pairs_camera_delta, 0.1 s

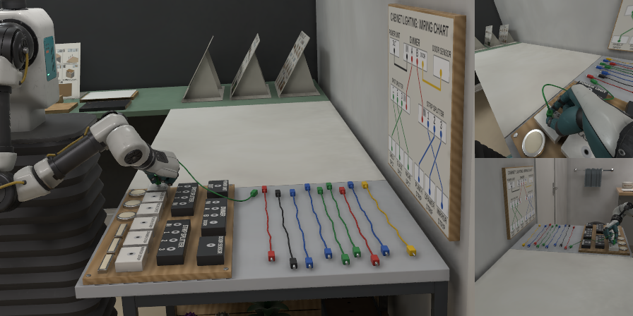R -203 53 1758, -21 58 79, 89 -21 39, 0, tips 16 37 124, 17 58 127, 7 45 63, -11 43 56, -22 42 51. Base. Camera 1363, -6 -97 -25

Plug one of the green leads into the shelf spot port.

position x=-1 y=+9 z=+2 rotation rx=-0.3 ry=-0.1 rz=+0.3 thumb thumb_x=+1 thumb_y=+26 thumb_z=-12 index index_x=+3 index_y=-28 index_z=-13 middle middle_x=+0 middle_y=+0 middle_z=+0 ring ring_x=+0 ring_y=+0 ring_z=+0 little little_x=+1 little_y=+0 little_z=+1 | base forward=+0 left=+0 turn_left=+0.0
